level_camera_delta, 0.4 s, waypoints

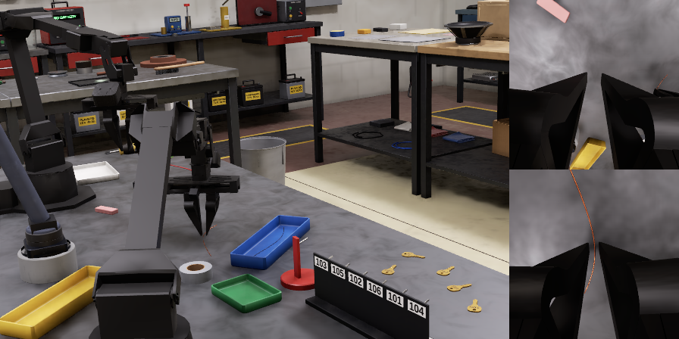R -129 485 1383, 0 100 -2, -99 0 12, 9. L -291 331 1495, 0 100 -3, 100 0 -9, 13. Camera 497, -2 26 97, 100 6 0

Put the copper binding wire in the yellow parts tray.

R496500499500500500491 L500500500500500500500
